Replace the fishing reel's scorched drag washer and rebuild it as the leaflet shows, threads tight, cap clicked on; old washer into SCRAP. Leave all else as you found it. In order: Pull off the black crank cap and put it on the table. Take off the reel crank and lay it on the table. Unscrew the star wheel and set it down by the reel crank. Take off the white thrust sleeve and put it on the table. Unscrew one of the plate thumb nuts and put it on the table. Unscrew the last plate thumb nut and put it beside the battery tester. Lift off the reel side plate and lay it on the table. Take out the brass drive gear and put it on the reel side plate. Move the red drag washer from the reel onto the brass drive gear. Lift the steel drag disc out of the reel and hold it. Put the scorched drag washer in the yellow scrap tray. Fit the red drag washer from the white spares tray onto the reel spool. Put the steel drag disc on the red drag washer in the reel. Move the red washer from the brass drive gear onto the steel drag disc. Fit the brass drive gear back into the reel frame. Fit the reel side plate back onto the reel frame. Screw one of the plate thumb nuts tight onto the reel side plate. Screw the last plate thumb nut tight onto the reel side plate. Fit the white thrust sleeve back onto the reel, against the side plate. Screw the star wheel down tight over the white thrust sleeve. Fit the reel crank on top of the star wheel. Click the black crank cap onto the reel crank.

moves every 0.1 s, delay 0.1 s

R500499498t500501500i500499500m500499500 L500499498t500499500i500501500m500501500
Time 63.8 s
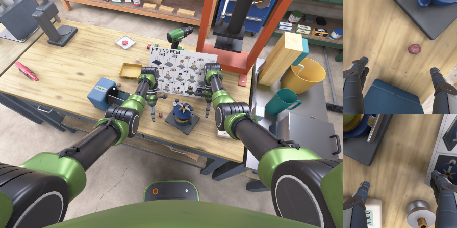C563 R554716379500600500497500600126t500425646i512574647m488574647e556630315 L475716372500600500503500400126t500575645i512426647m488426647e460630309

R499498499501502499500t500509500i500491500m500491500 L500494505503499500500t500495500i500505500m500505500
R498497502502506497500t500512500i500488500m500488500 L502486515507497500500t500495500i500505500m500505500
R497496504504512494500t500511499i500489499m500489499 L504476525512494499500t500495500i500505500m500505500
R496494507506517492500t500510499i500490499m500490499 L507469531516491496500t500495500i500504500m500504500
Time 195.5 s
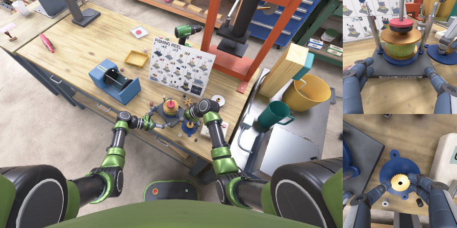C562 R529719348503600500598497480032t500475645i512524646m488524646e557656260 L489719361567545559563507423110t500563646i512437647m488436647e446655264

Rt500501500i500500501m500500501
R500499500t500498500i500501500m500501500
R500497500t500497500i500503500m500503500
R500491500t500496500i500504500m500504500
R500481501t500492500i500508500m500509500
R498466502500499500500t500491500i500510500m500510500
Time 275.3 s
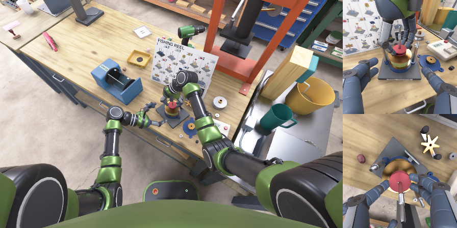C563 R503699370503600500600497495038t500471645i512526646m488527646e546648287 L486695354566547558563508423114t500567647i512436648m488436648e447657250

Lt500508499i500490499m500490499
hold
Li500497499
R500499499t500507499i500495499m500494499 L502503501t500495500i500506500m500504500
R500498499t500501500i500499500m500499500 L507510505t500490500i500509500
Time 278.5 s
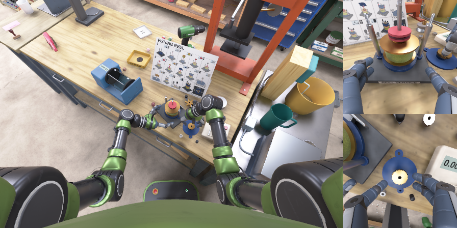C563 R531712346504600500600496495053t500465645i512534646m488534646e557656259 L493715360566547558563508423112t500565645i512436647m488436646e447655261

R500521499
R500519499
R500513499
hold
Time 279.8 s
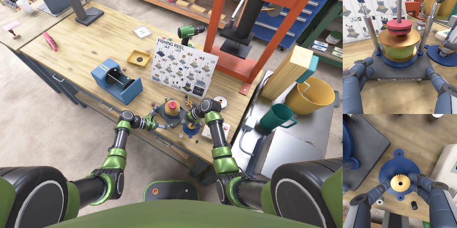C563 R531720346504600500600496495034t500474645i512525646m488525646e557656259 L492718360567546558562508422112t500565645i512436647m488436646e447655262

R500493499t500513496i500490497m500490498 L496509495
R499484499 L496511494
R498470500500500501500t500512496i500489497m500489497
R496457502 L497511495
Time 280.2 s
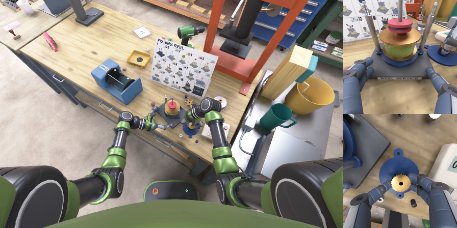C562 R531716346503600500600497495031t500477644i512524646m488524646e556656260 L491719360568545559563507422112t500565645i512436647m488436646e446655264

R492446507500500502500 L497511495499500503500
R487439512
R479437518500500502500
R473439524
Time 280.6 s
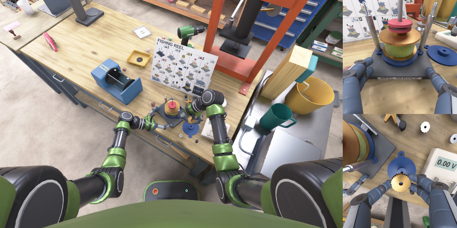C562 R528699349501600500600499495030t500477644i512524646m488524646e556656264 L491719360568544559563507422112t500565645i512436647m488436646e446655264

R466445529500500502500
R460451534500500502500 Lm500500501
R457458537500500502500
R455463538500500502500 Lt500500501
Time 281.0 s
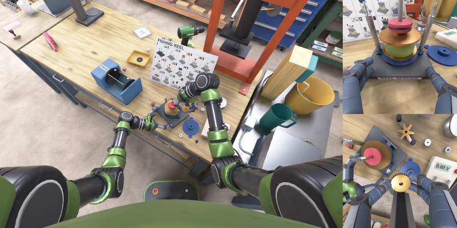C562 R516683359499600500600501495030t500477644i512524646m488524646e552652278 L491719360567544559563508422112t500565645i512436647m488436647e446655264

R459470536500500502500
R464479531
R475492521
R485504512500500501500 Lt500497500i500502500m500501500
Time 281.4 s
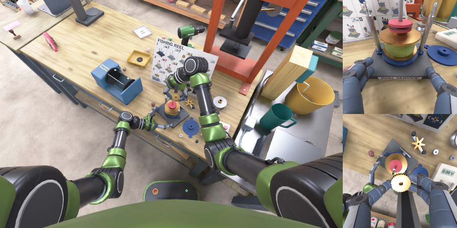C562 R506676368498600500600502495030t500477644i512524646m488524646e547648288 L491718360568544559563508422112t500566646i512436647m488437647e447655263

R493507505 Lt500493501i500506501m500504500
R497505502 Lt500488502i500509502m500508501
Li500506501
Lt500493501i500501500m500506501
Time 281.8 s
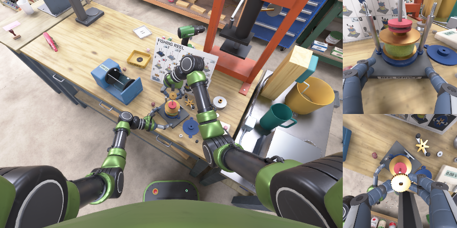C562 R503677370497600500600503495030t500477644i512524646m488524646e546647291 L491718360568544559562507422106t500563646i512443648m488437647e446655263

Lt500496501i500498500m500504501
Lt500498501i500496500m500503501
Lt500499500i500496499m500502500
Lt500499500i500497499m500501500
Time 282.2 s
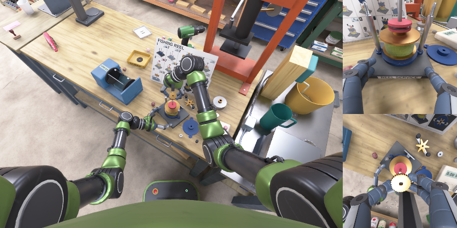C562 R503677370497600500600503495030t500477644i512524646m488524646e546647291 L491718360568545559563508422107t500563646i512440648m488438647e447655263

R499500501 Lt500499500
Lt500499500i500498499m500499500
R499500501
Lt500500501
Li500499500
hold
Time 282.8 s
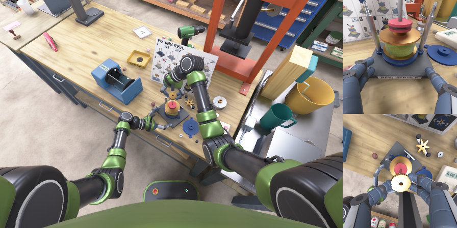C562 R503678371497600500600503495030t500477644i512524646m488524646e546647291 L491718360567545559563508422109t500564646i512438647m488438646e447655263

hold
Lt500500499
hold
Rt500511497m500489497
hold
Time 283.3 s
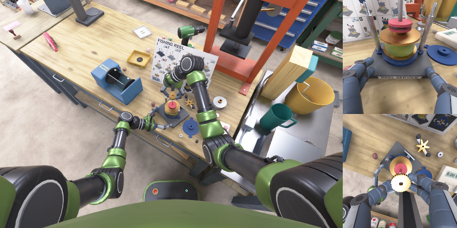C562 R503678371497600500600503495030t500477644i512524646m488524646e546647291 L491718360567545559563508422109t500564645i512437647m488438646e446655263

hold
R499504500
R498508500500499500500
R498513500
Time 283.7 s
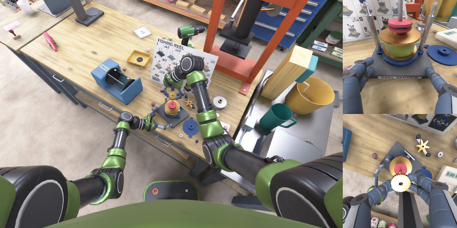C562 R503678371497600500600503495030t500476645i512524646m488524646e546647291 L491719360567545559563508423109t500564645i512437647m488438646e447655263

R498515500
R499517500
R500517500
R500517500
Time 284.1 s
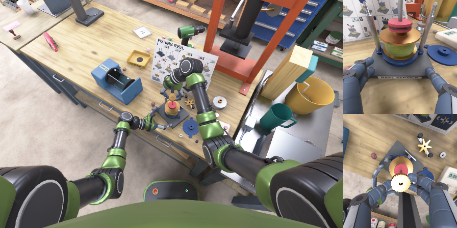C562 R503682371497600500600503496030t500476645i512524646m488524646e546647290 L491719360567545559563508423109t500564645i512437647m488438646e447655263

R501517500
R501516500
R500518500
R499523500500500497500
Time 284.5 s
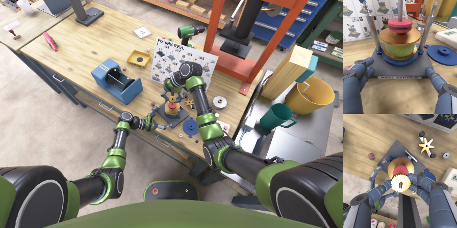C562 R503688371497600500600503496030t500476645i512523646m488524646e546648289 L491719360567545559563508423109t500564645i512437647m488438646e447655263

R498528500500500494500
R498525500500500494500
R498517500
hold
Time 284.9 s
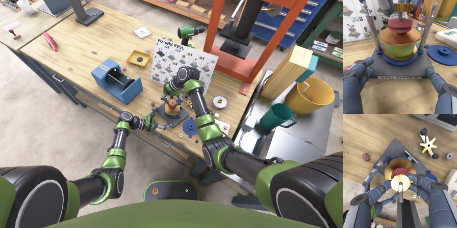C562 R503696371502600500600498496030t500476645i512523646m488524646e545648289 L491719360567545559563508423109t500564645i512437647m488438646e447655263

R499504500
hold
hold
hold
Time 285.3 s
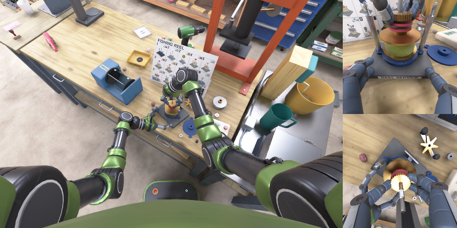C562 R503697371503600500600497496030t500476645i512523646m488523646e545648289 L491719360567545559563508423109t500564645i512437647m488438646e446655263

Rt500506499i500495499m500495499
R499499500t500501500i500500501m500500501
R499492500t500499500i500502500m500502500
R499482499500501500500t500498500i500503500m500503500
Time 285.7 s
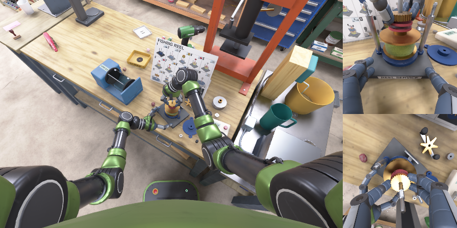C562 R503697371503600500600497496032t500475645i512524647m488524647e545648289 L491719360567545559563508423109t500564645i512437647m488438646e447655263

R501466499500503500500t500496499i500503499m500503499
R504453496500506500500t500495500i500505500m500505500
R514451487500509500500t500495500m500504500
R526458477500512499500
